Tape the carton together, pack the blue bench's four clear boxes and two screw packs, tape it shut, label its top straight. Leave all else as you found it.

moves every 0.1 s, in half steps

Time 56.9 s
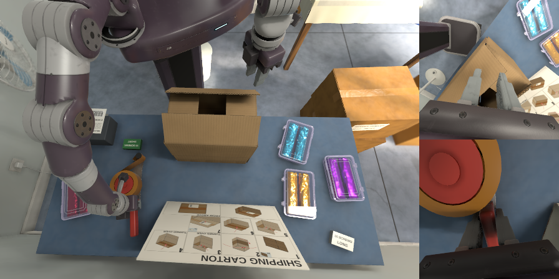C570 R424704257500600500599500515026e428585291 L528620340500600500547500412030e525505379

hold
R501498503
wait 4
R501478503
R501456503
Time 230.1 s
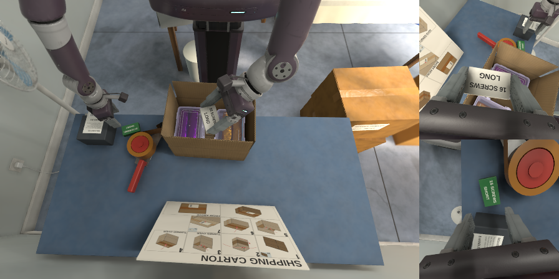C570 R404679338500600500529500404056e419557361 L491627314431570482480505598074e541526358

L402544587508540501500
L413550584506538500500
L429560577506532500500
L459578549504520499500
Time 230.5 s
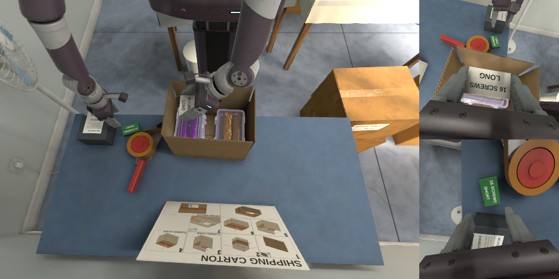C570 R404679338500600500529500404056e419557361 L473640330429571503505500600074e528535356

L486598521
L502608507e483594462
L505610504e485598463
L503606503
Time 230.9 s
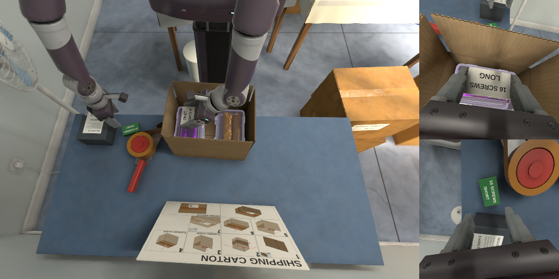C570 R404679338500600500529500404056e419557361 L473663331429571505507500600074e524554348

L502598505
L503572503
L503550503
L504524501500500500500
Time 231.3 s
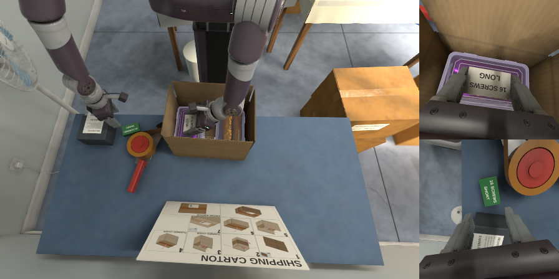C570 R404679338500600500529500404056e419557361 L473677331429571504506500600074e522569346

L504508501500500500518
hold
L501498503
hold
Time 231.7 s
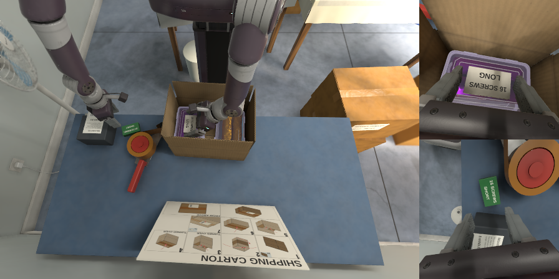C570 R404679338500600500529500404056e419557361 L473677331429571504506500600092e522570346

hold
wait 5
R503498503 L504498501
L506498502
hold
